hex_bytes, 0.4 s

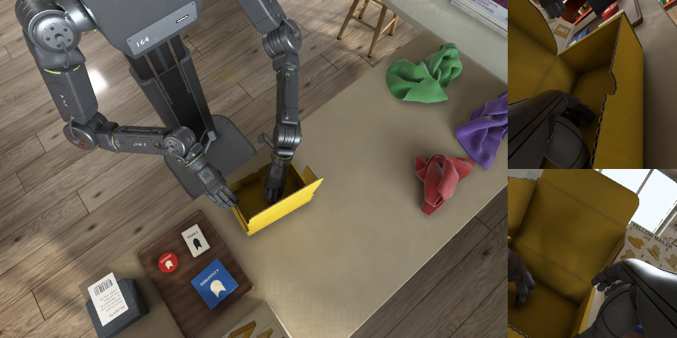R -119 823 273, 37 92 -13, 46 -30 -84, 74, tips 12 -4 105, 17 83 105, 4 83 105, -11 82 102, -23 82 89. L 6 930 324, 0 100 -2, 33 2 94, 69, tips 13 3 104, 17 -77 106, 3 -79 105, -10 -81 102, -23 -81 89. Base. Camera 944, -5 92 38, 100 6 0

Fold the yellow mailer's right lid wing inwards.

4577FC7C0A4A7536971648008008008008008008008008008008008008008008007B875B5367E98069031167F487D7F77FF79E7FF7FD7B77F98017DD8028027DB7F4800800800
